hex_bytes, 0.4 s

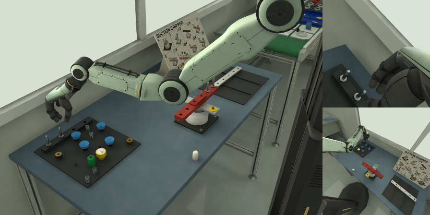R -404 791 1063, 1 100 -1, -95 1 30, 20, tips 20 37 148, 31 76 150, 8 76 150, -13 48 80. Base. Camera 916, 0 57 82, 100 1 0

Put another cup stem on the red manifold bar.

86488C88C8107EB7EAD41800800800800800800800800800800800800800800800
